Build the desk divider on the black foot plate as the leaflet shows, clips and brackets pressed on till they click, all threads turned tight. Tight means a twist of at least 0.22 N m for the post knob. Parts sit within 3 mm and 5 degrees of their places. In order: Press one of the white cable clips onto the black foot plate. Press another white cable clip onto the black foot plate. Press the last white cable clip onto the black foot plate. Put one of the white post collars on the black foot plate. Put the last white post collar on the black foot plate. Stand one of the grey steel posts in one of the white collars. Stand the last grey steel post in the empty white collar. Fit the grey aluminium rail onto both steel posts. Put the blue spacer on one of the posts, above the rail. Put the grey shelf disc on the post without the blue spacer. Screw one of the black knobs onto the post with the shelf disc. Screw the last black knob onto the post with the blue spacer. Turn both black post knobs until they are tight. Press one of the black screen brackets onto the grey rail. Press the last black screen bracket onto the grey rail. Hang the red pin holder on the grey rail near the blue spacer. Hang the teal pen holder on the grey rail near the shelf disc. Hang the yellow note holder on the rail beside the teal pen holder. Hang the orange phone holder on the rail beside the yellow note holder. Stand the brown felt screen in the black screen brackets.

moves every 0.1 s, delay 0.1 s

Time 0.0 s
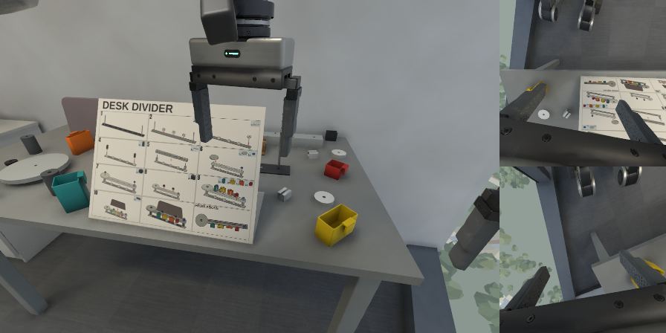C531 R573553285500600500408500539110e619510231 L498530321500600500408500539110e428487307 E523530

hold
R500498500 L500498500
R500493500e500493500 L500493500e500493500
R500485500e500485500 L500485500e500485500
R500479500e500479500 L500479500e500480500
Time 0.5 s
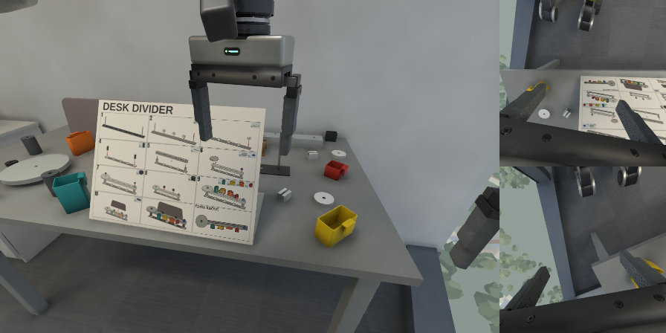C531 R573552285500600500408500539110e619511231 L498530321500600500408500539110e428488307 E523530

R500475500e499478500 L500475500e501478499
R500477500e500479501 L500476500e501479499
R500480500e500480500 L500480500e500480500
R500481500e500480500 L500481500e500480501
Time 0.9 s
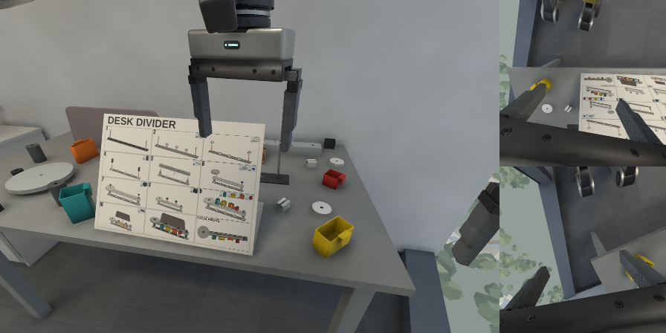C531 R573551285500600500408500539110e619510231 L498528321500600500408500539110e428488306 E523530

R500479500e500479500 L500480500e500479500
R500479500e500479500 L500479500e500479500
R500480500e500480500 L500480500e500479500
R500479500e500479500 L500479500e500479500
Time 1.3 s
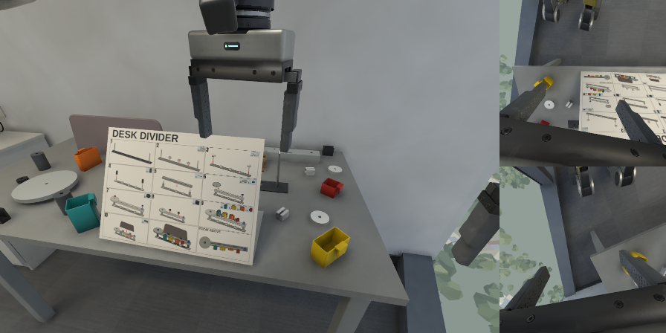C531 R573551285500600500408500539110e619510231 L498529321500600500408500539110e428488306 E523530

R500480500e500479500 L500480500e500479500
R500481500e500480500 L500481500e500480501
R500485500e501482500 L500485500e499481501
R500491500e501488500 L500491500e499487501
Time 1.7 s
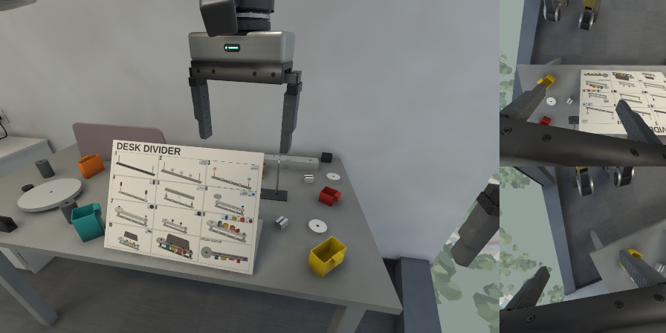C531 R573552285500600500408500539110e619510231 L498529321500600500408500539110e428488307 E523530

hold
R500500500
hold
R500499500 L500499500
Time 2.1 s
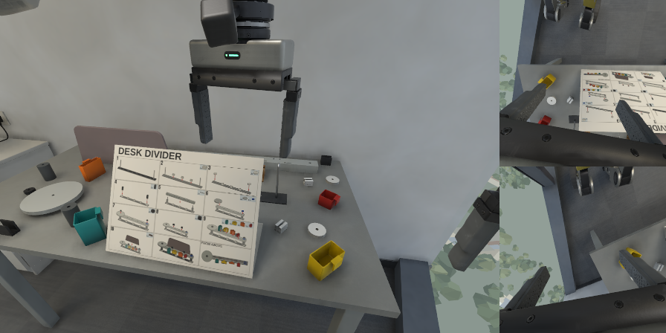C531 R573553285500600500408500539110e619510231 L498531321500600500408500538110e428487307 E523530

hold
L500500501
L501502505502499498500
L501505513505498495500
L501507522509497493500
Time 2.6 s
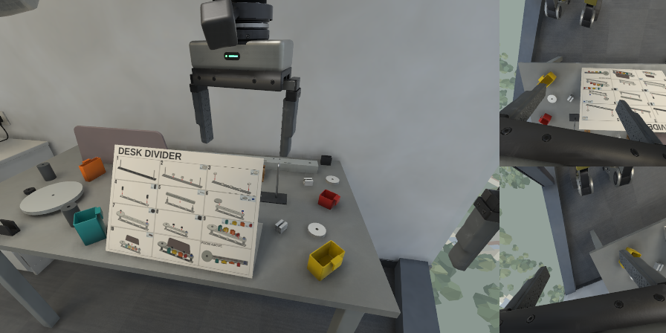C531 R573553285500600500408500539110e619510231 L498531323502600502407501538110e427487307 E523530

L502509531512497490500e485507498
L502510539515497487500e480509497
L501508544519498485500e476513497
L501505546522499483500e473516497
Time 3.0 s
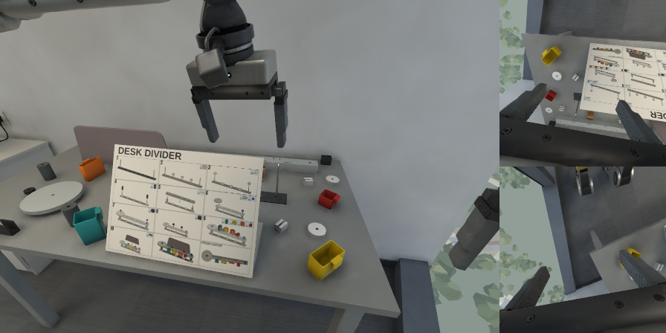C531 R573553285500600500408500539110e619510231 L499535337518596522407509535110e421491307 E523530

L501502546523501482500e472519496
L501498542524504482500e471521494
L501495534525507482500e470524492
L502491523526510482500e470525490
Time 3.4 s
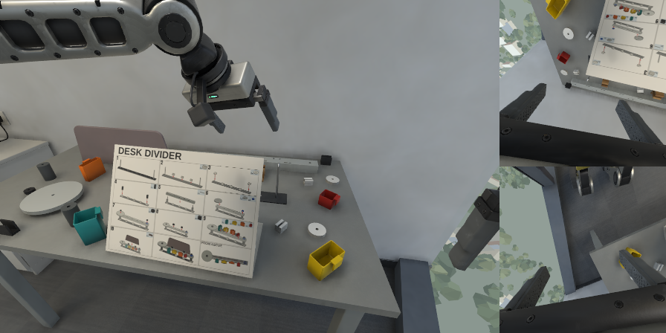C531 R573553285500600500408500539110e619510231 L499535356542575551412520543110e409498305 E523530

L504489512525513483500e472526489
L506488501523515484500e474526488
L507489490521516486500e477526488
L507490481519516487500e480524488
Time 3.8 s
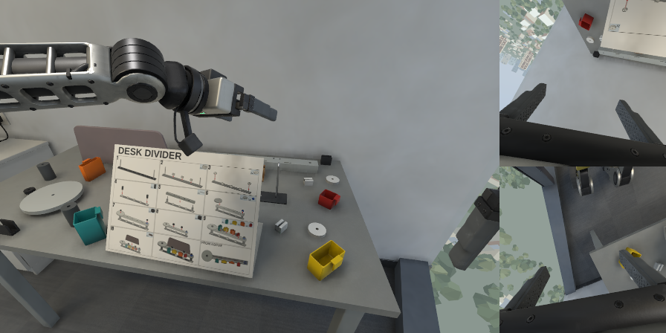C531 R573553285500600500408500539110e619510231 L501531359568541560429521567110e397509300 E523530

L506491476517516489500e483522488
L505493474514515491500e486519489
L504495476511512493500e489516491
L503496480509510495500
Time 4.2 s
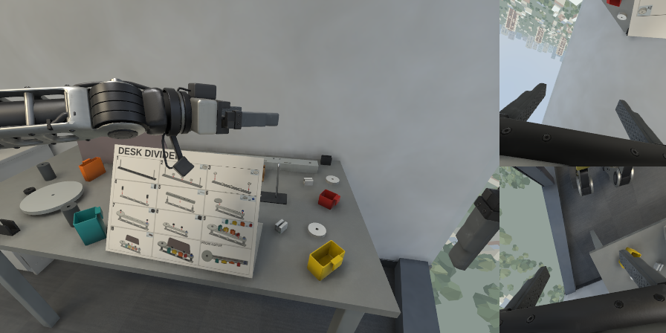C531 R573553285500600500408500539110e619510231 L503528349586516549449512585110e390519295 E523530

L502498486506507497500
L501499493
hold
hold
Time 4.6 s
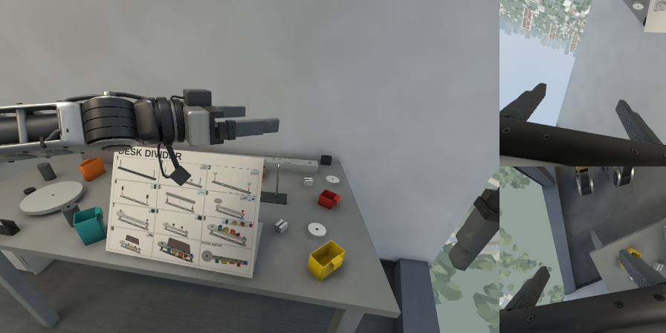C531 R573553285500600500408500539110e619510231 L504527344590509543456508590110e388523293 E523530

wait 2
L501498500503501500500
L502495499507502500500
L502491498511503501500
L503487497515504502500
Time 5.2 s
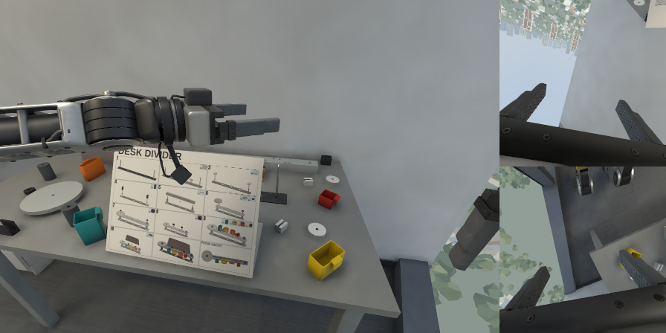C531 R573553285500600500408500539110e619510231 L504526344590507542457503590110e388523294 E523530

L504484495521506503500
L505483492525507505500
L505483490529508506500
L506484487533509507500
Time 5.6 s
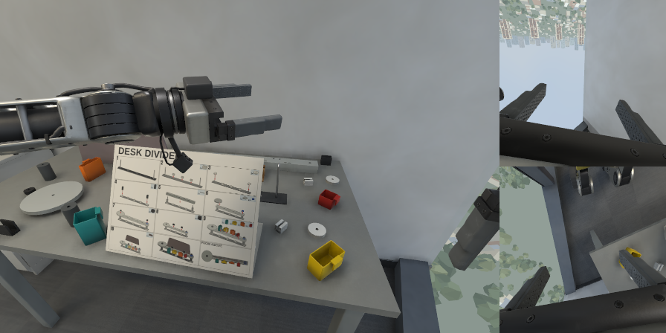C531 R573553285500600500408500539110e619510231 L506519342593500536465475590110e388522294 E523530

L506487485536510508500e502498502
L505491483538511510500e502499502
L504497482540511512500
L503502483542511514500
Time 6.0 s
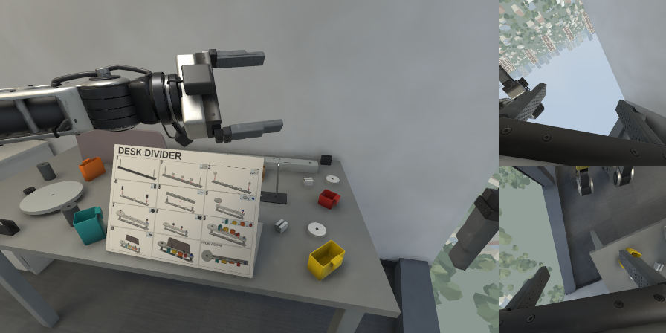C531 R573553285500600500408500539110e619510231 L509514335598497520484428568110e389519294 E523530

L501510486542511516500
L499516491542512518500e504495503
L496520497541511520500e503496503
L492523503540510522500e503495502
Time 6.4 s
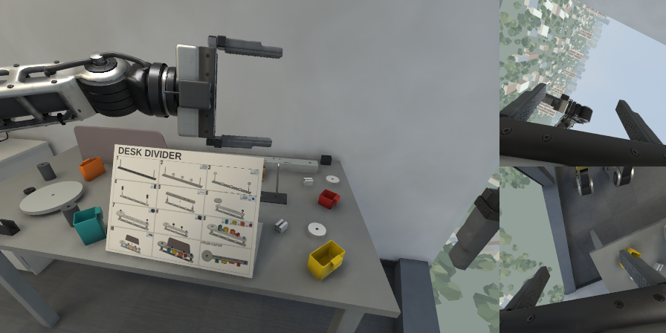C531 R573553285500600500408500539110e619510231 L509517329599513505512401511110e390517295 E523530

L488524509539509523500
L485524516537508523500
L482521521534506523500
L479518524531505523500e502496501
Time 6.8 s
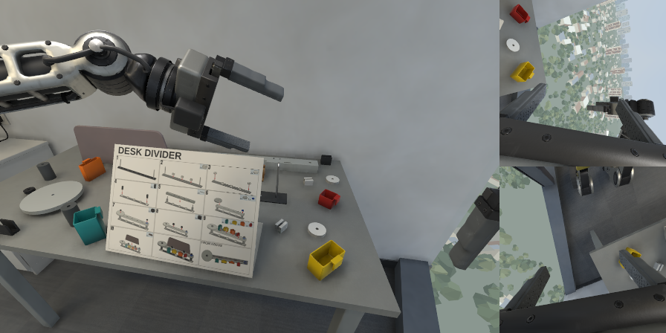C531 R573552285500600500408500539110e619510231 L504527333590542508541421453110e391514295 E523530

L478514526528503522500
L478510527525502520500
L478506526521501519500
L480503523518500517500
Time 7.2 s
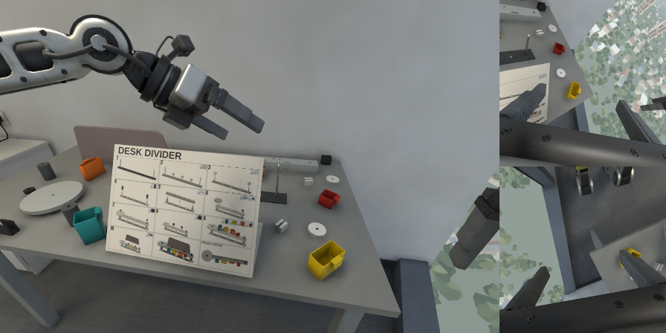C531 R573552285500600500408500539110e619510231 L495533344574562526556465425110e392512295 E523530

L483501519514500514500
L486500515511500510500
L490499511508499507500
L494499506504499504500
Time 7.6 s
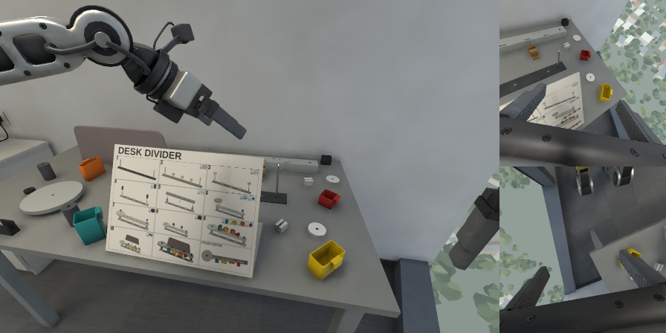C531 R573553285500600500408500539110e619510231 L487534352560569541560495420110e393510295 E523530

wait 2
L500500500500500500500
hold
B500500501
B500500508
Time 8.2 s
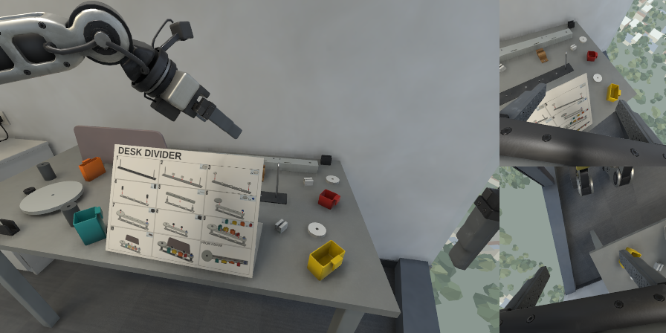C531 R573553285500600500408500539110e619510231 L486534354557570544561500420110e393510295 E523530

B500500522
L499500500 B500500539
R499500501 B500500553
B500500562
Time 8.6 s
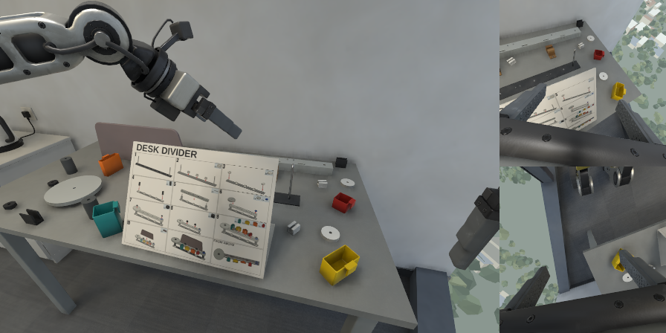C531 R573553285500600500408500539110e619510228 L485534354557570544561500421110e394510297 E523530

L499500500 B500500568
B500500569
R499500500 B500500567
B500500560
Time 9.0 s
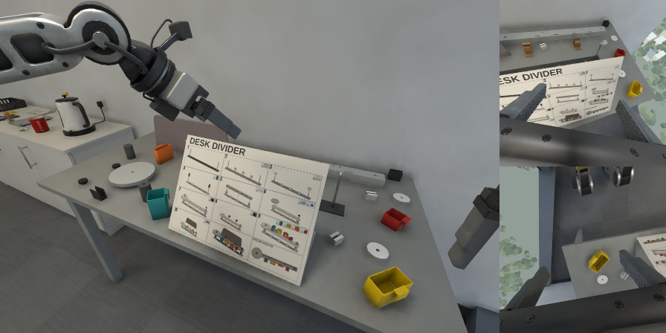C531 R573553285500600500408500539110e620510228 L485534354557569544561500421110e394510297 E523530

R500500500 B500500550
B500500536
R501500499 L501500500 B500500520
B503500506
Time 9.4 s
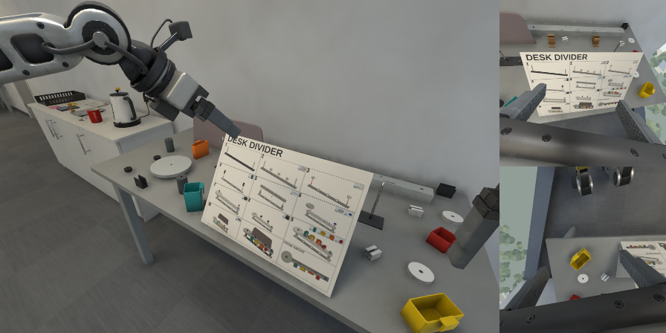C531 R573553285500600500408500539110e619510230 L485534354557569544561500420110e393510296 E523530

L502500500 B512500500
B526500499
R501501502 B541500500
B552500501
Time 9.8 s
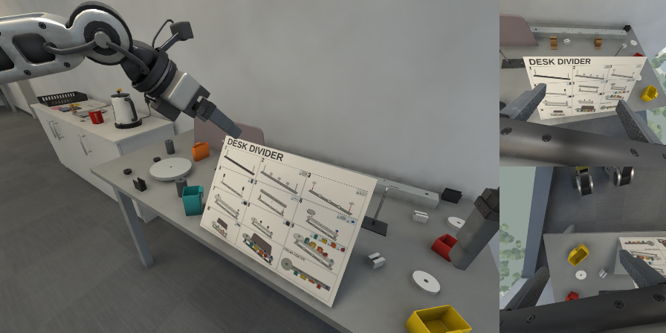C530 R573552285500600500408500539110e619510229 L486534354557569544561500420110e392510293 E523530

B558500501
B559500501
B556500501
B550500501
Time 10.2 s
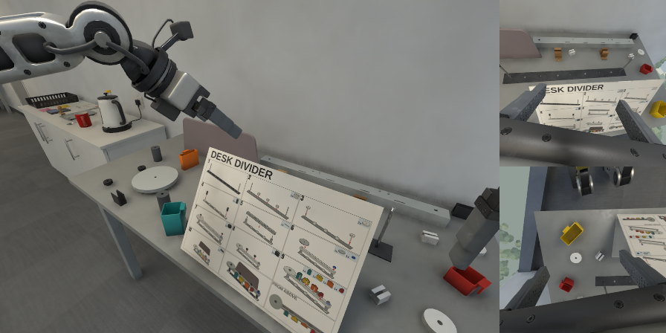C531 R573553285500600500408500539110e618510228 L486534354557570544561500421110e391510292 E523530

B540500500
B527500500
B512500500
B502500492
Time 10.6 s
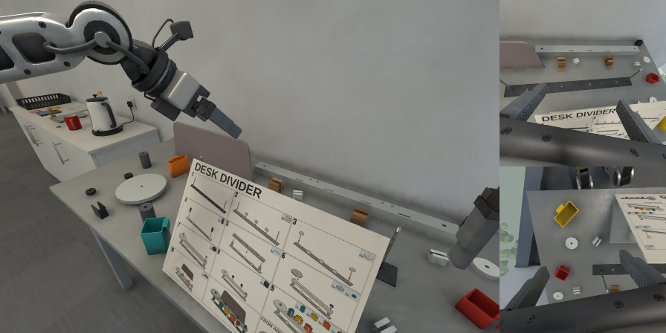C531 R573553285500600500408500539110e619510230 L486534354557570543561500421110e392510294 E523530

B498500475
R501500499 L501500500 B499500458
B500500447
L502500500 B501500446
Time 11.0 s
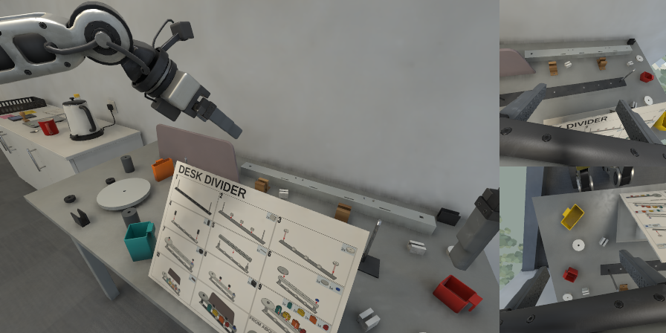C531 R573553285500600500408500539110e619510233 L486534354557569544561500420110e391510293 E523530

B501500454
B500500470
L498500500 B500500488
L497500500
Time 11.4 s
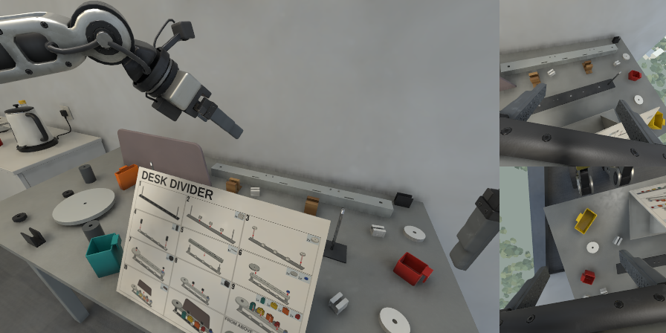C531 R573553285500600500408500538110e619510231 L486534354557570544561500421110e393509295 E523530

R499500501
hold
hold
R501499500499503501500
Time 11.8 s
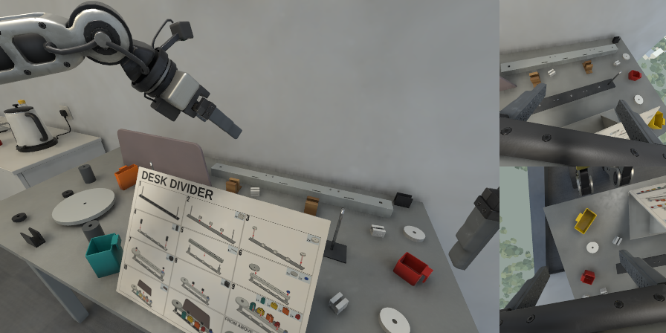C531 R573553285500600500408500539110e619510231 L486534354557570544561500420110e393510295 E523530

R502498501498507502500
R504498502497512503500
R504497503497516503500
R505496503497518504500
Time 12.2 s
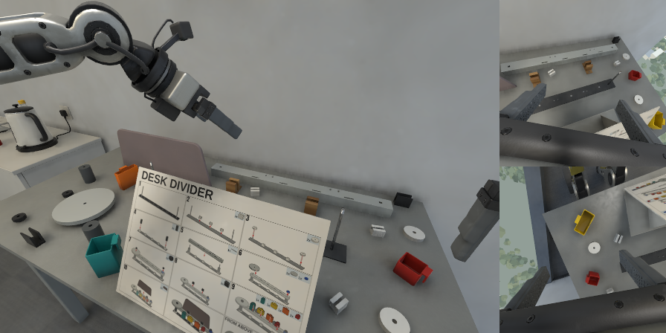C531 R574552286496600497414498550110e619510231 L486534354557569544561500421110e393510295 E523530

R505495503496518504500
R505496503496518504500
R505496504496518504500
R505496504496519505500
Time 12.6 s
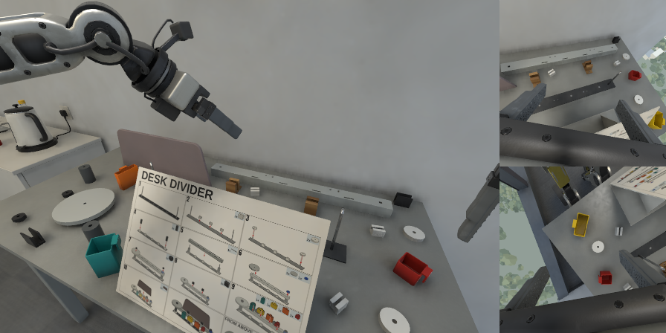C531 R576550287489599493431497572110e620510231 L486534354557569544561500421110e393510295 E523530

R505496504497519505500e500497496
R505496504497518505500
R504495504497518505500
R505496505498518505500
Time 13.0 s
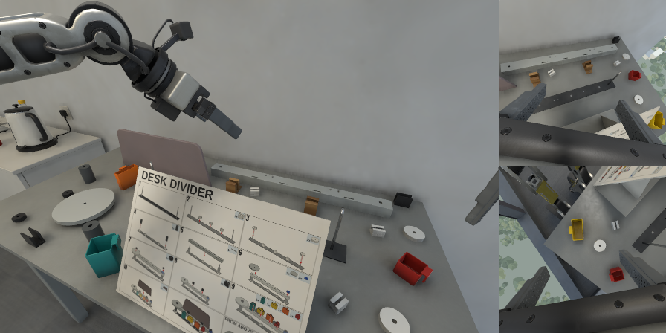C531 R579548289480598493454497589110e620510229 L486534354557569544561500420110e393510295 E523530

R505496505498518505500
R505496505498518505500
R504496505499518505500
R505496505500518505500
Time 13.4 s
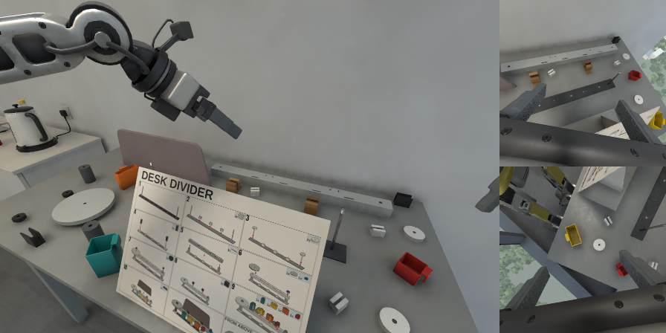C531 R581546291471596497480497598110e621511228 L486534354557569544561500420110e393510295 E523530

R505495505500518505500
R505495506500518506500
R505495506500518506500
R505496506501518506500e502500489
